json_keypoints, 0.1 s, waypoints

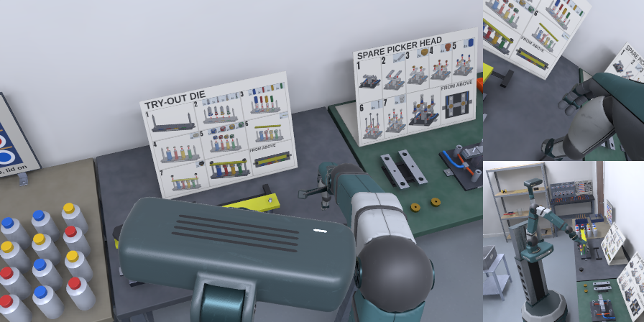R 511 231 173, -1 1 -100, 91 41 0, 52, tips 15 13 124, 21 80 126, 4 80 125. Base. Camera -201 78 1166, 56 30 -77, 46 -89 -1
{"arm": {"points": [512.3, 229.5, 293.4, 478.6, 216.4, 173.5, 544.1, 245.7, 173.4], "thumb": [14.9, 13.3, 124.1], "index": [21.4, 79.9, 125.5], "middle": [4.4, 80.0, 125.2]}, "base": [0.0, 0.0, 0.000]}

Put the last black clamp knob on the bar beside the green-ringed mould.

{"arm": {"points": [531.2, 182.2, 270.3, 497.5, 168.5, 150.4, 563.8, 197.2, 150.3], "thumb": [15.4, 12.7, 124.0], "index": [21.4, 80.1, 125.6], "middle": [4.4, 80.2, 125.2]}}
